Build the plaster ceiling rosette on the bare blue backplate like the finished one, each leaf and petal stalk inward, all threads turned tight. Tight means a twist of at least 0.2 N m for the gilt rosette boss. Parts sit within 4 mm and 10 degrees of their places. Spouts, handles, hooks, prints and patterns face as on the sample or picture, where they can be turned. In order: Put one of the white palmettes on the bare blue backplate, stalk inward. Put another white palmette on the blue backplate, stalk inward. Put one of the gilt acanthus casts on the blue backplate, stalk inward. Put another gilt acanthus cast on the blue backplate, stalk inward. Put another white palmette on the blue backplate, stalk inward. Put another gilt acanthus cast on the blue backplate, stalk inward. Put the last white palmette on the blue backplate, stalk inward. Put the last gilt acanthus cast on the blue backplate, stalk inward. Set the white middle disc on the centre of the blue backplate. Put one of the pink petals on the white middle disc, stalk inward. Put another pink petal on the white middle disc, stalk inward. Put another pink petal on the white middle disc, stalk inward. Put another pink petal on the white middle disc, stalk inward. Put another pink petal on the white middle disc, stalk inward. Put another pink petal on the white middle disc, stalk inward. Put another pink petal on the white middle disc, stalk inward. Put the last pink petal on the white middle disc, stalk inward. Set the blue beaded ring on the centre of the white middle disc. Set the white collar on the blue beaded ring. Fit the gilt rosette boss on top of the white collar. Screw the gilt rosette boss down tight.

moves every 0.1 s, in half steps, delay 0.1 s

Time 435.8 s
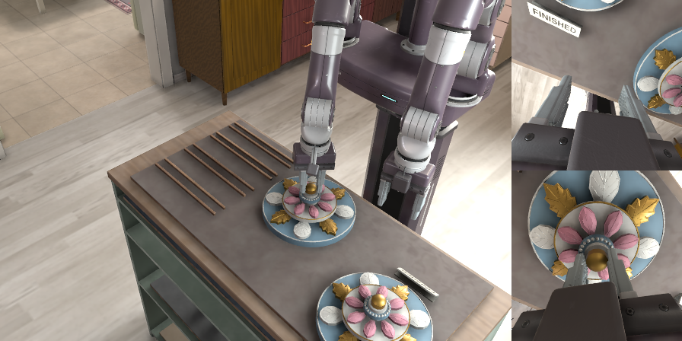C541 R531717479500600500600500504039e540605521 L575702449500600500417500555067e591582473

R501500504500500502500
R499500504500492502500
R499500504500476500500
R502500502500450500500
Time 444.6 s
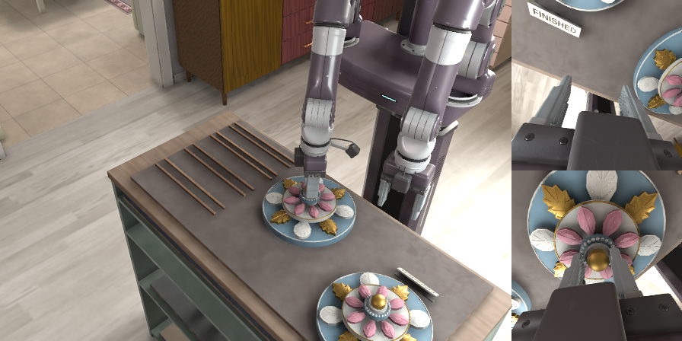C541 R531718479500600500491500600038e540605521 L575702449500600500417500555067e591582473

R500498502498388498500
R500498502498386500500
R500500502500386500500
R501500504500386500500
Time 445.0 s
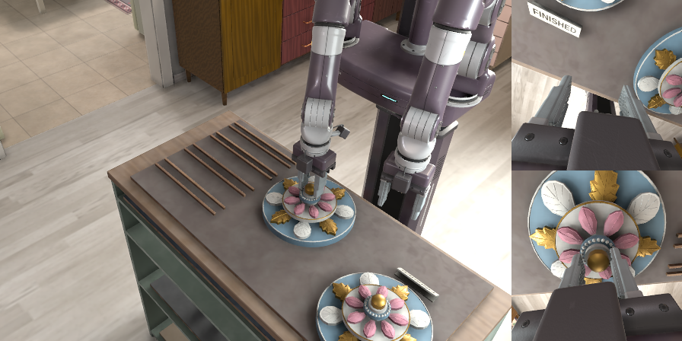C541 R531718479500600500421500561038e540605521 L576702449500600500417500555067e591582473

R501498504500386498500
R500498502500386498500
R500498502500386500500
R500498502500388500500
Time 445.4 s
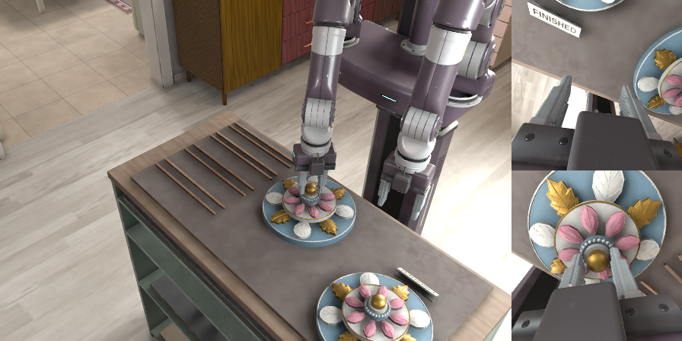C541 R531718479500600500402500482038e540605521 L576702449500600500417500555067e591582473

R500498502500386500500
R500498502500386498500
R501498504500386498500
R499498504500386498500
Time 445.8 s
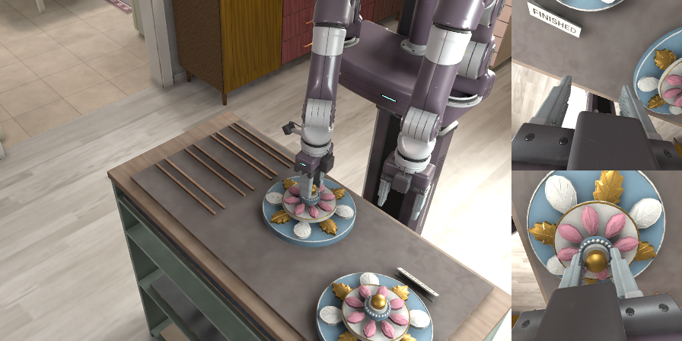C541 R531718479500600500447500415038e540606521 L576702449500600500417500555067e591582473

R500498502498388500500
R500498502498388500500
R502498502500386500500
R501498504500386498500
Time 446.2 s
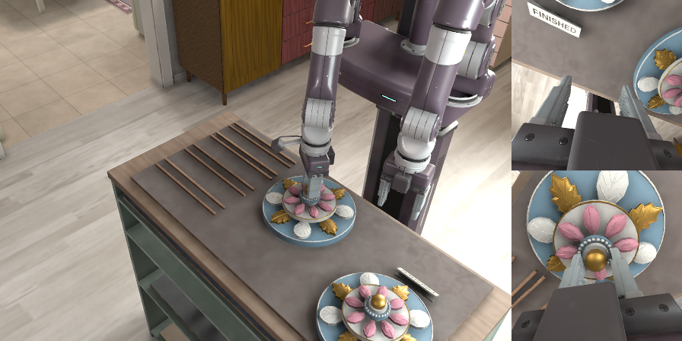C541 R531718479500600500526500404038e540605521 L575702449500600500417500555067e591582473

R500498502500410498500
R500498502500456500500
hold
hold
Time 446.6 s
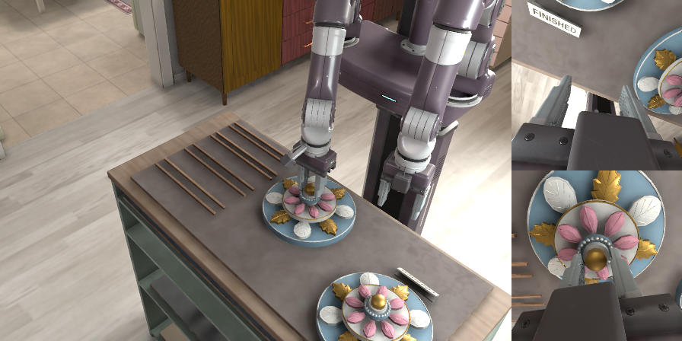C541 R531718479500600501577501436038e540605521 L575702449500600500417500555067e591582473

R499498504498500500494
hold
R500498502500500500494
hold
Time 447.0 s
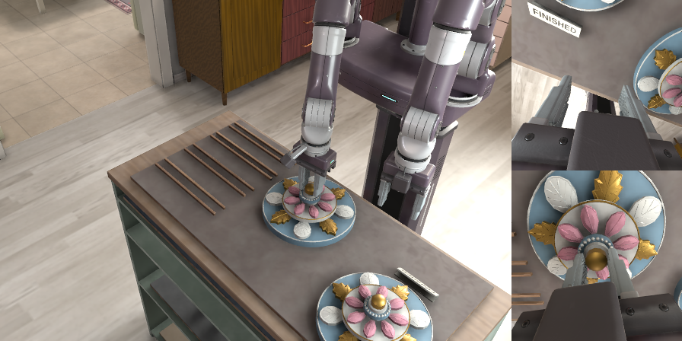C541 R531718479500600500577500437032e540605521 L576702449500600500417500555067e591582473

hold
R502498500500500500494
R502498500500524500500
R502498500500566500500
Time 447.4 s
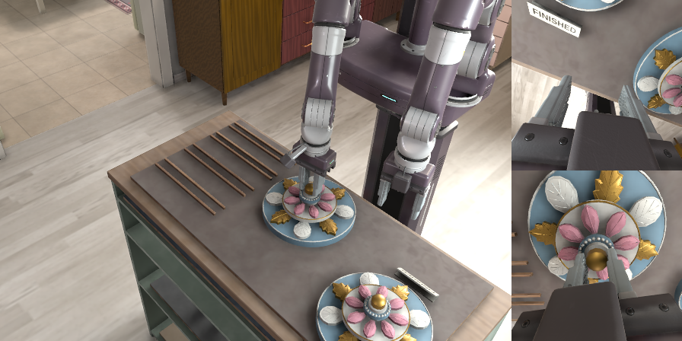C541 R530718480500600500576500435029e540605521 L575702449500600500417500555067e591582473

R502498500500596502500
R502498500500608502500
R502498500500610502500
R502498500500610502500
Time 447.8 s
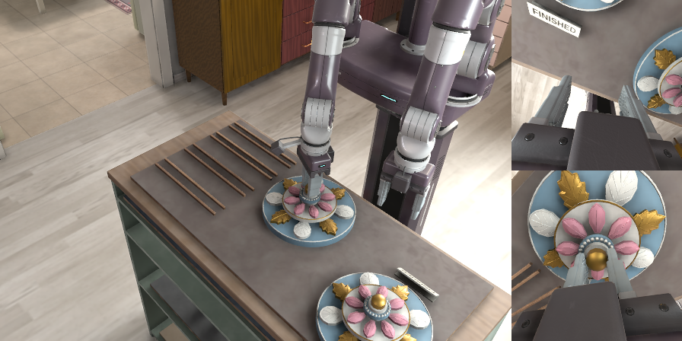C541 R530718480500600500519500402029e540605521 L575702449500600500417500555067e591582473

R502498500500610502500
R502498500500610500500
R502498500500610500500
R502498498500610502500
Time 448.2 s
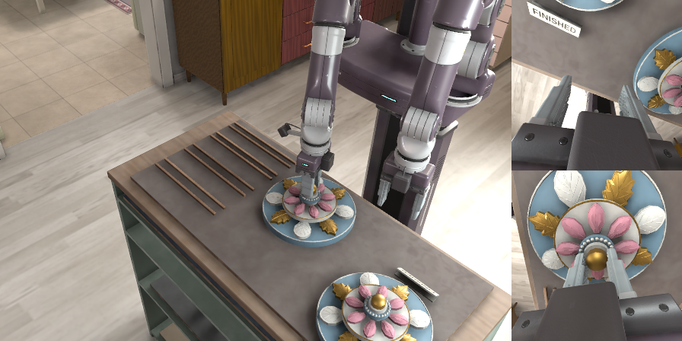C541 R530718480500600500443500418029e540605521 L575702449500600500417500555067e591582473

R502498498500610502500
R502498498498610502500
R502498498498610502500
R500498498498610502500
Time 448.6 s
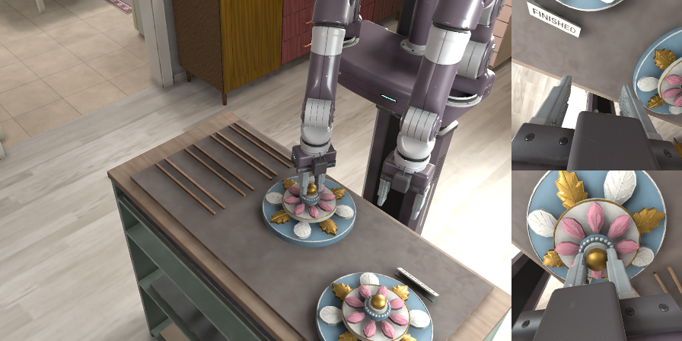C541 R531718480500600501401500483029e540605521 L575702449500600500417500555067e591582473

R500498498497610504500
R500498498499610504500
R500498498500610502500
R500498498500610502500
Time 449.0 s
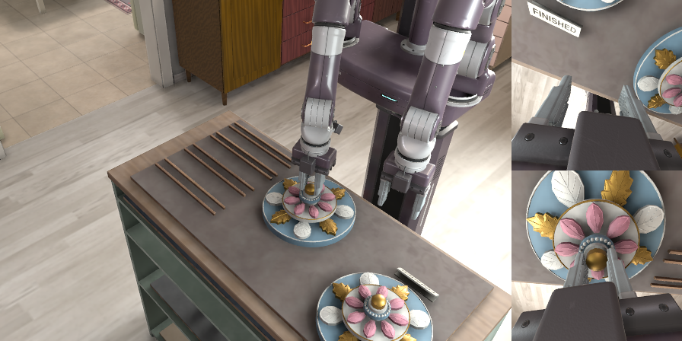C541 R531718480500600500419500558029e540605521 L576702449500600500417500555067e591582473

R500498498500610502500
R500498500499610504500
R500498500499610504500
R500498500500610502500
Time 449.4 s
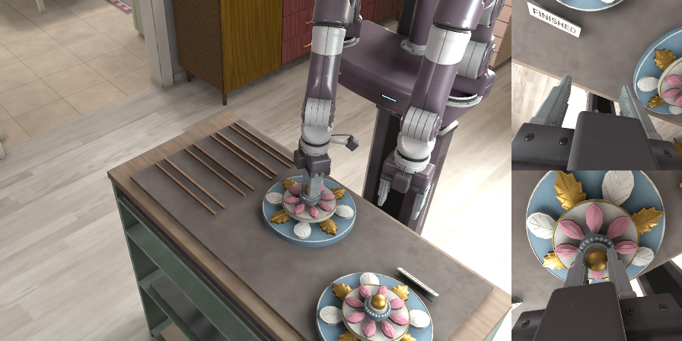C541 R531718480500600500485500599029e540605521 L576702449500600500417500555067e591582473

R500498500500610500500
R500498500500610500500
R500498500500610502500
R500496500500610502500
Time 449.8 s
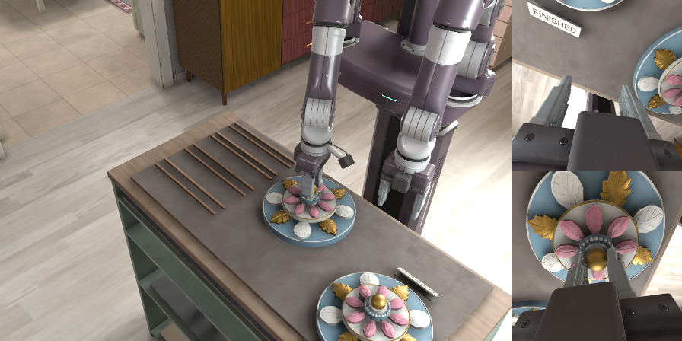C541 R531718480500600500560500580029e540605521 L575702449500600500417500555067e591582473

R500496500500610502500
R500496502500608502500
R500496502500584502500
R500496502500542502500
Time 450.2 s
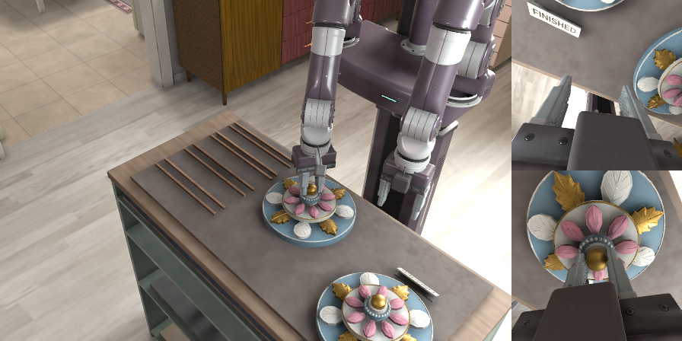C541 R531718480500600500599499514029e540606521 L575702449500600500417500555067e591582473

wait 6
R500494502
hold
hold
R500494502500500502510
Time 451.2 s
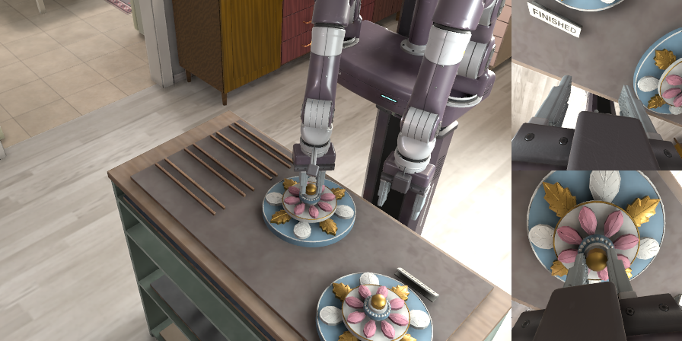C541 R531718480501600500600499504029e540606521 L575702449500600500417500555067e591582473

R500494502500500502508
hold
hold
R502500502500492500500
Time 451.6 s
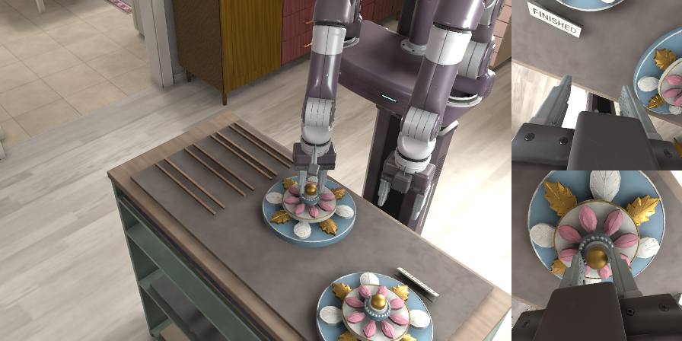C541 R531717479500600500600500504037e540605521 L576702449500600500417500555067e591582473

R500502502500478500500
R499500504500450500500
R499500504500416498500
R501498504498394498500
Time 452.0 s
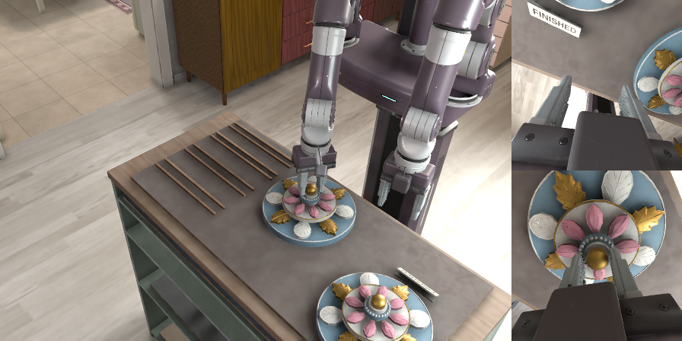C541 R530718479500600500595500530037e540605521 L575702449500600500417500555067e591582473

R501498504498388498500
R500498502500388500500
R500498502500388500500
R500498502500388498500
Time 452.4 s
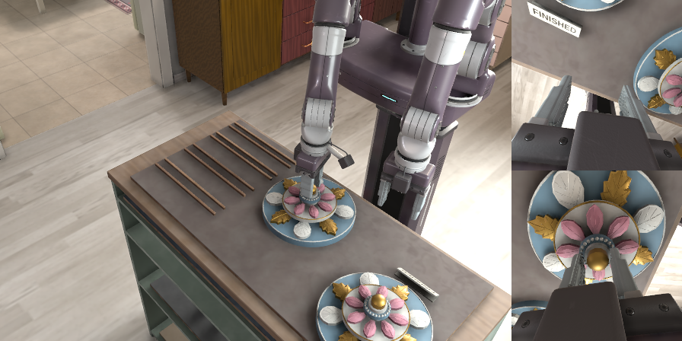C541 R531718479499600500543500590037e540605521 L576702449500600500417500555067e591582473

R501498504500386498500
R501498504500386498500
R500498502500388498500
R500498502500386500500
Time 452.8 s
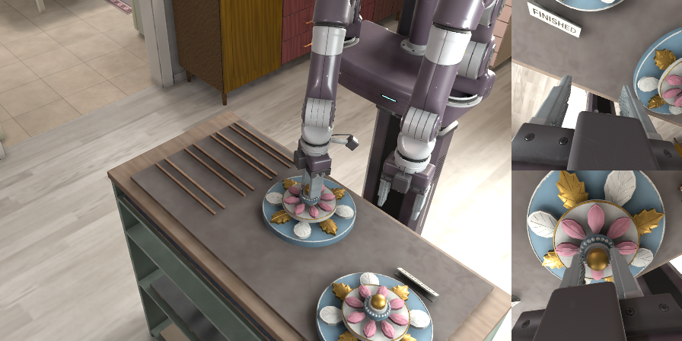C541 R531718479500600500463500593037e540605521 L576702449500600500417500555067e591582473

R500500502500386500500
R501498504500386498500
R499498504500388498500
R500498502498388498500
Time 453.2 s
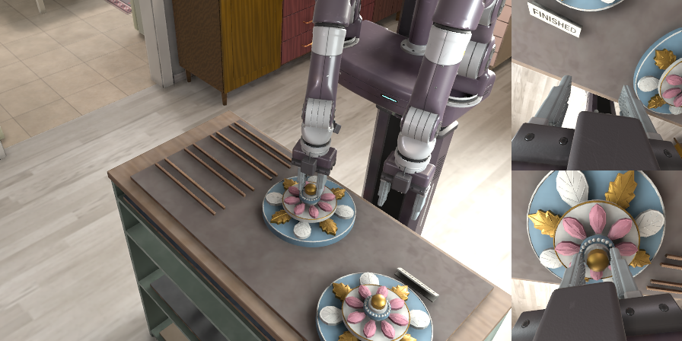C541 R531718480500600500406500534037e540605521 L576702449500600500417500555067e591582473

R500498502500388498500
R500498502500386500500
R502498502500386500500
R501498504500388500500
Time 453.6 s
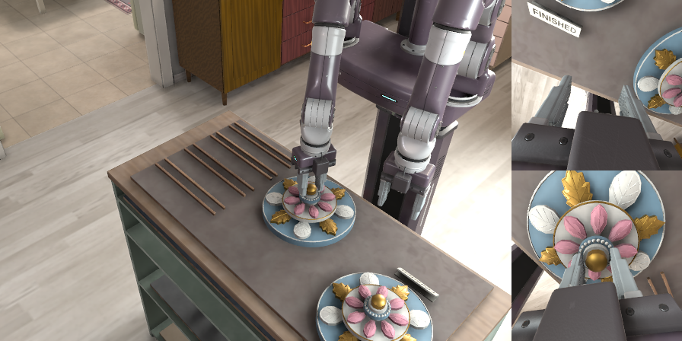C541 R530718479500600500411500454037e540605521 L575702449500600500417500555067e591582473

R499498504500388498500
R500498502498386498500
R500498502498386498500
R500498502500388500500
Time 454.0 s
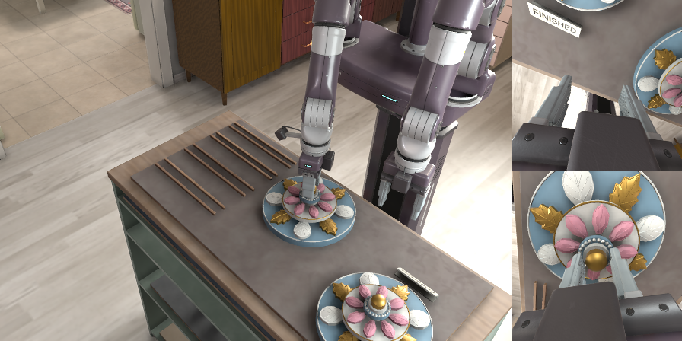C541 R531718479500600500474500403037e540605521 L576702449500600500417500555067e591582473

R500500502500388500500
R502500502500388500500
R501498504500388498500
R499498504500410498500
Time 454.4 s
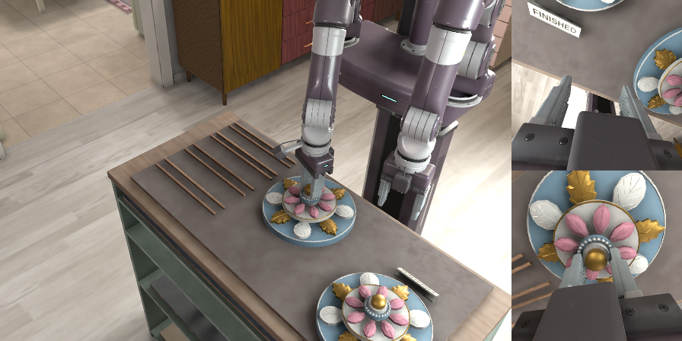C541 R531718479500600500553501415037e540606521 L576702449500600500417500555067e591582473

R500498502498456500500
R500498502498488500500
hold
R499498504500502500494
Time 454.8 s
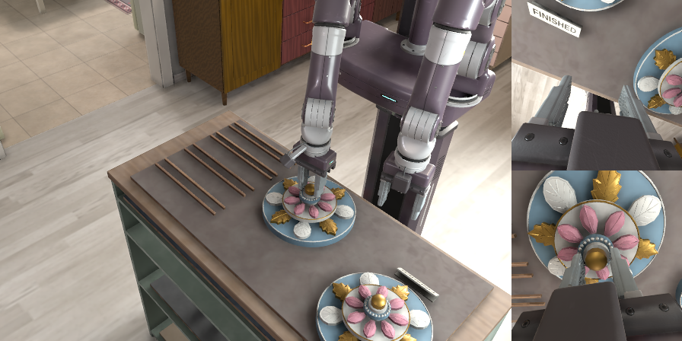C541 R531718479500600500576500435037e540605521 L576702449500600500417500555067e591582473

hold
R502498502500500500500
R502498502500500500494
hold
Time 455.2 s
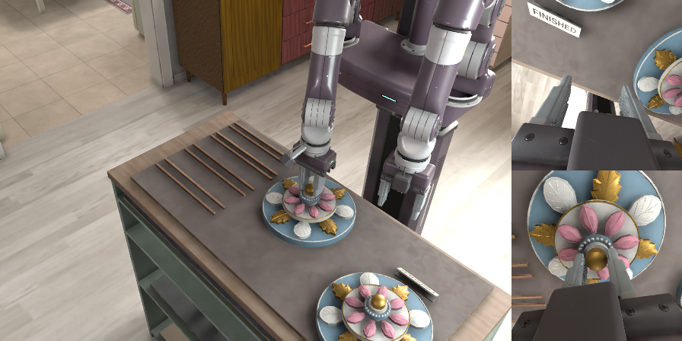C541 R530718480500600500576500435029e540605521 L575702449500600500417500555067e591582473

hold
R502498502500524500500
R502498502500566500494
R502498502500596502500
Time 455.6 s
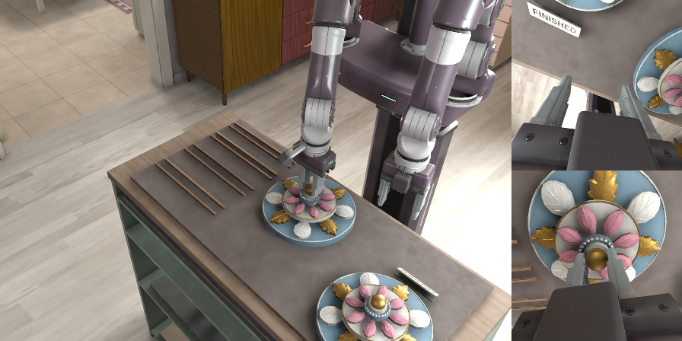C541 R530718480500600500567500426029e540605521 L575702449500600500417500555067e591582473

R502498502500606502500
R502498500500608502500
R502498500500608502500
R502498500500610502500
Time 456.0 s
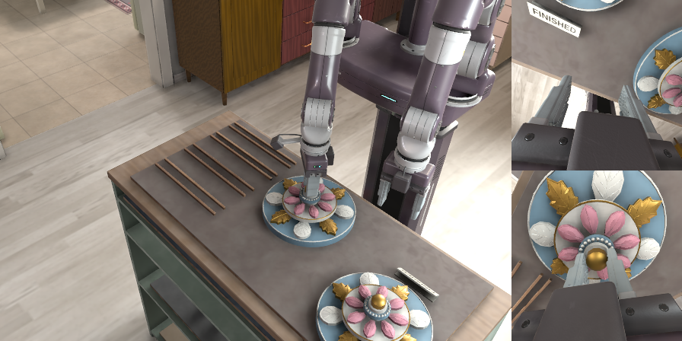C541 R530718480500600500497500400029e540605521 L575702449500600500417500555067e591582473

R502498500500608500500
R502498500500608500500
R502498500500608502500
R502498500500610502500
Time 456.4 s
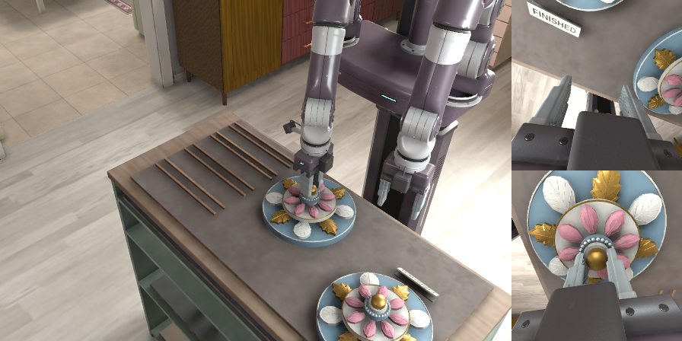C541 R530718480500600500427500431029e540605521 L575702449500600500417500555067e591582473

R500498500498610502500
R500498500498610502500
R500498500498608502500
R500498500500610500500
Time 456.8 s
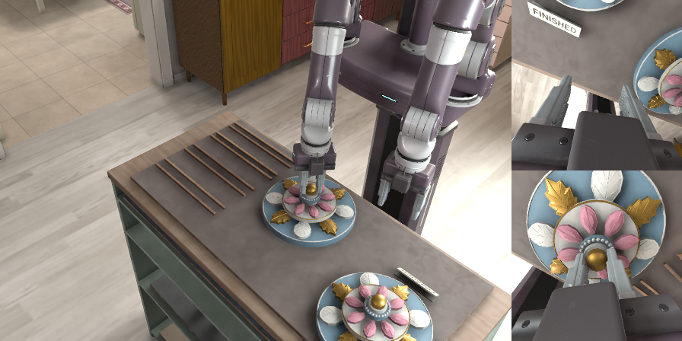C541 R531718480500600500400500503029e540605521 L576702449500600500417500555067e591582473

R500498502500610500500
R501498504500612502504
R501498504500610502500
R502498502500612502500
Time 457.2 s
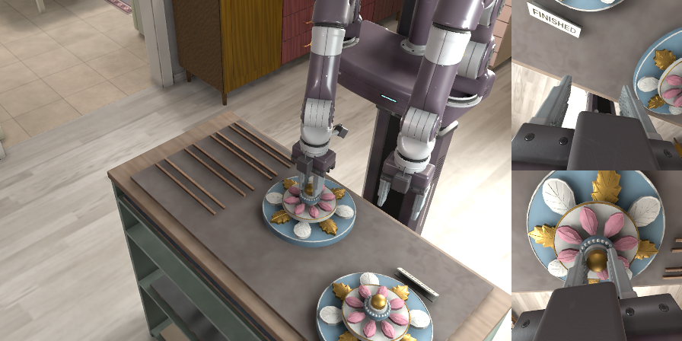C541 R530718480500600500431500573030e540605521 L575702449500600500417500555067e591582473

R502498502500610502500
R502498500500586502500
R502498500500546500500
hold
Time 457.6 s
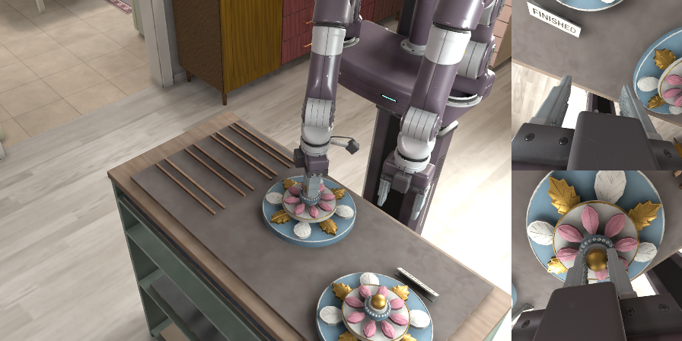C541 R531718480500600500491500600030e540605521 L575702449500600500417500555067e591582473

R500498500
R500498500498500500504
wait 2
R500498500498544502500
R500498500500588502500
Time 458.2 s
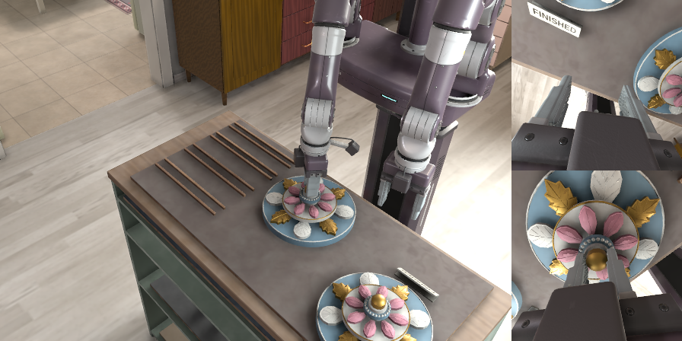C541 R531718480500600500493500600029e540605521 L576702449500600500417500555067e591582473

R500498500500608502500
R500498500500604502500
R500498500498566500500
R500498500498526500500
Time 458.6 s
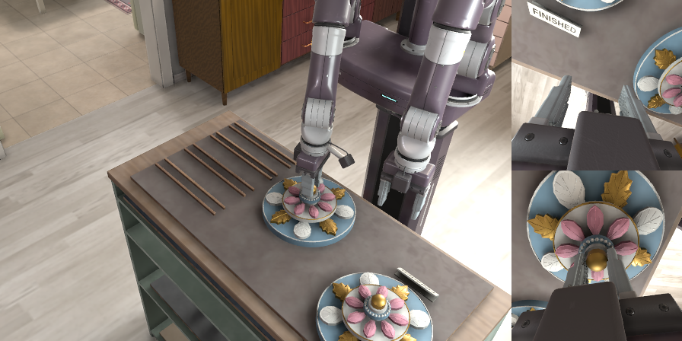C541 R531718480500600500557500582029e540605521 L575702449500600500417500555067e591582473

hold
hold
R500498500500504500514
hold
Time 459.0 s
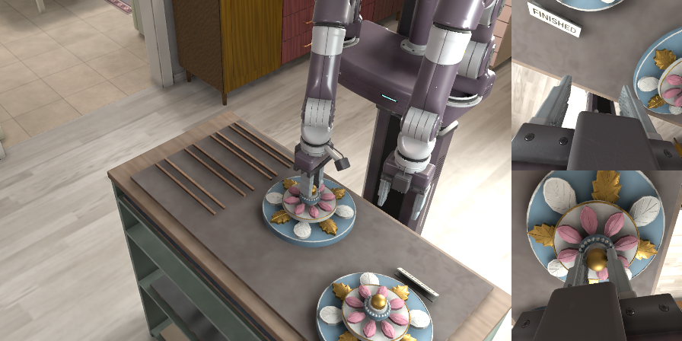C541 R531718480500600500565500576029e540605521 L576702449500600500417500555067e591582473

hold
hold
R501496504
R501484504
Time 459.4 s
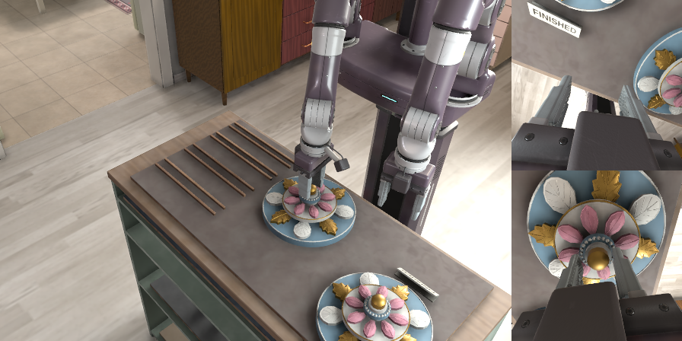C541 R531718479500600500566500575043e540606521 L575702449500600500417500555067e591582473

R499468506
R492452521
R486444542
R478446565
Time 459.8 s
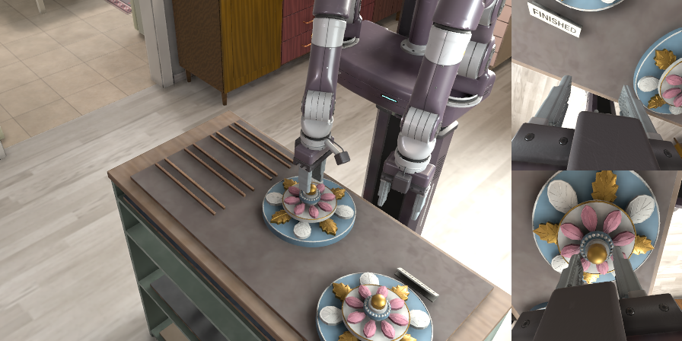C541 R530712481500600500566500575043e540601524 L576702449500600500417500555067e591582473

R473450580
R469456590
R469460592
R471464590
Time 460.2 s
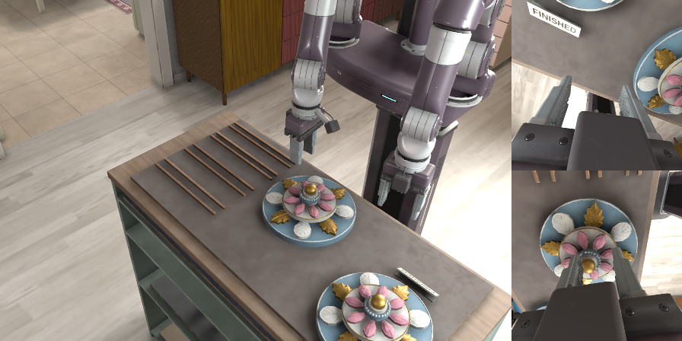C541 R524701496500600499566501575043e538588536 L575702449500600500417500555067e591582473

R471464588
R475470579
R478476563
R485482546
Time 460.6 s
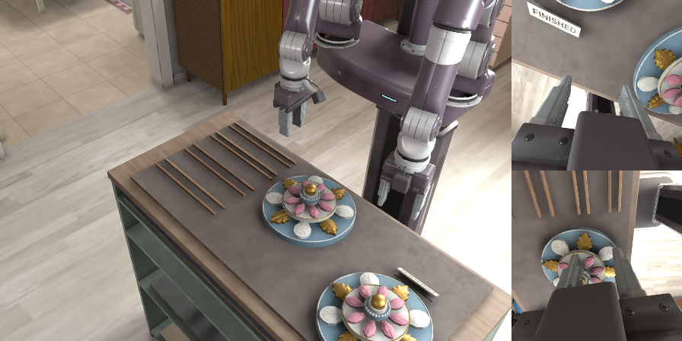C541 R518694513500600499566501575043e536580549 L575702449500600500417500555067e591582473

R491488529
R495494515
hold
R502498502
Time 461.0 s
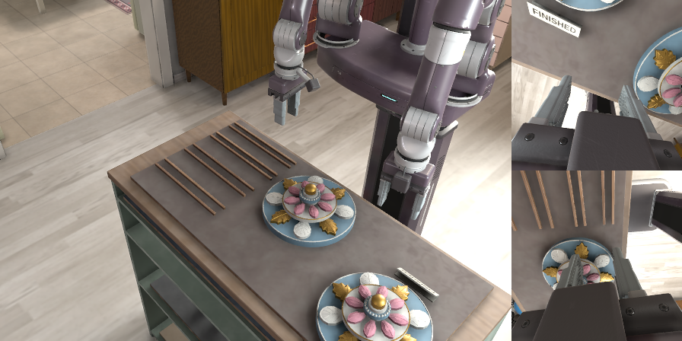C541 R516692520500600500566500575043e536577554 L575702449500600500417500555067e591582473

hold
hold
hold
R500500502
hold
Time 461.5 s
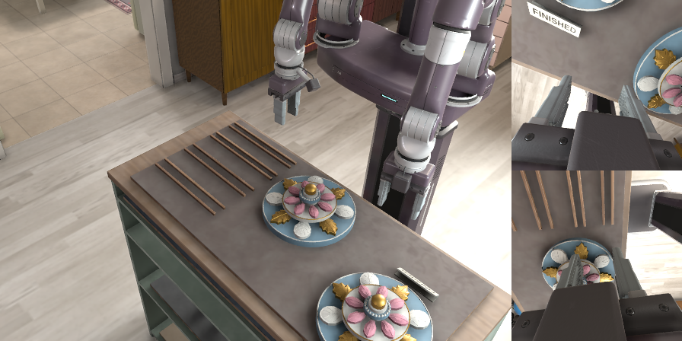C541 R516692520500600500566500575043e536577554 L575702449500600500417500555067e591582473

R502500502
R502500502
hold
hold
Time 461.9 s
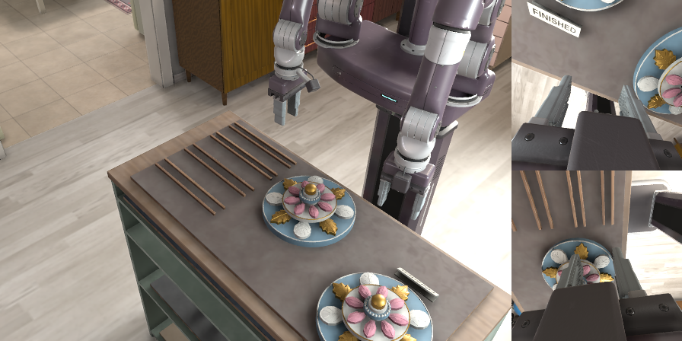C541 R516692520500600500566500575043e536578554 L575702449500600500417500555067e591582473

hold
hold
hold
hold
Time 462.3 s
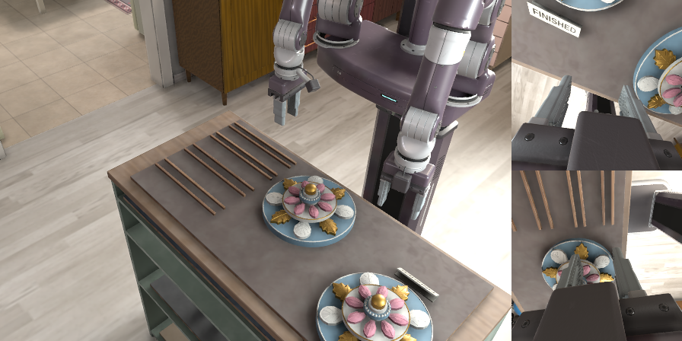C541 R516692520500600500566500575043e536578554 L575702449500600500417500555067e591582473

done
